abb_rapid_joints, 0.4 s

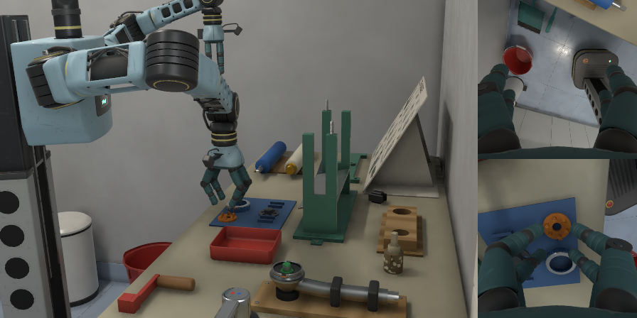R joints 103 35 -120 114 -89 65 106, 402 -110 58, 0 0 -100, -87 50 0, 30, tips 19 -23 131, 19 23 131, -19 23 131, -19 -23 131. L joints 154 76 -132 102 108 -107 114, 402 406 316, 0 0 -100, 0 -100 0, 112, tips 19 66 131, 19 -66 131, -19 -66 131, -19 66 131. Torso joints 640. Base. Camera 357 -1327 485, 6 96 -26, 100 -7 -4
T_ROB_R: MoveAbsJ [102.5,34.8,-120.0,113.8,-89.4,65.0,106.2], vmax, fine, tool0;
T_ROB_R: g_MoveTo 30.4;
T_ROB_R: Set_thumb [18.6,-23.3,131.3];
T_ROB_R: Set_index [18.6,23.3,131.1];
T_ROB_R: Set_middle [-18.6,22.5,130.6];
T_ROB_R: Set_ring [-18.6,-22.7,130.9];
T_ROB_L: MoveAbsJ [153.8,75.7,-131.8,102.3,107.8,-107.3,113.9], vmax, fine, tool0;
T_ROB_L: g_MoveTo 111.7;
T_ROB_L: Set_thumb [18.6,66.1,131.0];
T_ROB_L: Set_index [18.6,-66.1,131.0];
T_ROB_L: Set_middle [-18.6,-66.1,131.0];
T_ROB_L: Set_ring [-18.6,66.1,131.0];
Set_torso [639.9];
Set_base [0.0,0.0,0.0];

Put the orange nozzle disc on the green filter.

T_ROB_R: MoveAbsJ [99.2,33.9,-121.8,112.2,-92.9,62.3,106.9], vmax, fine, tool0;
T_ROB_R: g_MoveTo 30.2;
T_ROB_R: Set_thumb [18.6,-23.8,131.1];
T_ROB_R: Set_index [18.6,23.5,131.0];
T_ROB_R: Set_middle [-18.6,22.3,130.7];
T_ROB_R: Set_ring [-18.6,-22.3,130.9];
Set_base [-0.1,-0.1,0.0];
